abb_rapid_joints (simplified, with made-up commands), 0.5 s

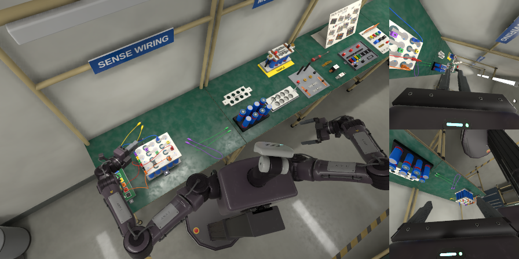R joints 32 146 -62 122 -19 67 46, 266 -420 445, 23 63 -74, -94 34 -1, 110. L joints 71 126 -91 107 -8 63 -12, 366 469 451, 66 -70 -29, 31 -10 94, 18. Torso joints 832. Base. Camera -94 342 1560, 40 -15 -91, -22 -97 7
T_ROB_R: MoveAbsJ [31.9,146.1,-61.8,122.0,-19.1,67.5,45.8], v10, fine, tool0;
T_ROB_R: g_MoveTo 110.0;
T_ROB_L: MoveAbsJ [71.2,125.8,-90.8,107.0,-7.7,62.8,-12.1], v10, fine, tool0;
T_ROB_L: g_MoveTo 17.9;
Set_torso [832.0];
Set_base [0.0,0.0,0.0];

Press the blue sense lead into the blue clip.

T_ROB_R: MoveAbsJ [31.9,146.0,-61.7,121.9,-19.1,67.6,45.9], v10, fine, tool0;
T_ROB_L: MoveAbsJ [68.0,100.8,-93.9,88.0,-20.5,55.1,4.6], v400, fine, tool0;
